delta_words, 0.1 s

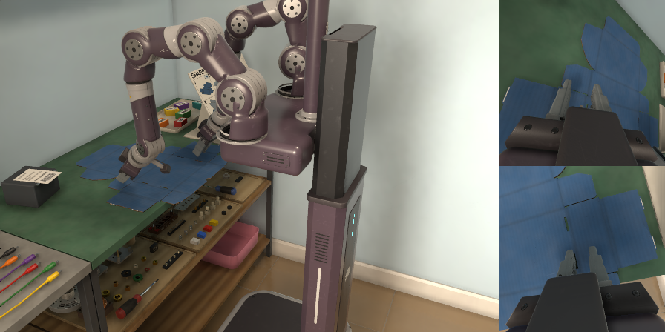R -178 693 1534, -48 84 26, 49 1 87, 26. L -393 673 1315, -52 67 53, 32 -42 85, 36. Base. Camera 731, 0 44 90, 100 0 0

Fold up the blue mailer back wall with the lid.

R right 14 near 21 tipnear 2 tipright 2 open 8 L left 24 up 12 away 2 tipaway 15 ccw 2 tipright 6 open 13 B500500500
